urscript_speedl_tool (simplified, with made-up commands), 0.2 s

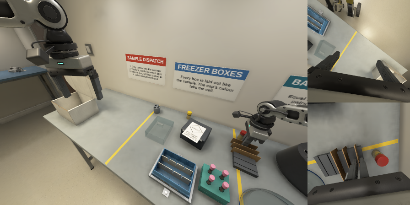R 447 441 313, 0 100 0, 52 0 85, 8. L -240 168 305, 0 100 0, -99 0 12, 110. Base. Camera 480, 0 55 84, 100 0 0

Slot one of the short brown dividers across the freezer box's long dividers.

right: speedl(in_tool([-0.001, 0.001, 0.003, 0.01, -0.01, 0.00]), a=5)
right: rq_move(255)
left: speedl(in_tool([0.000, 0.000, 0.000, 0.00, 0.00, 0.00]), a=5)
left: rq_move(0)
set_base([0.000, 0.000, 0.00])
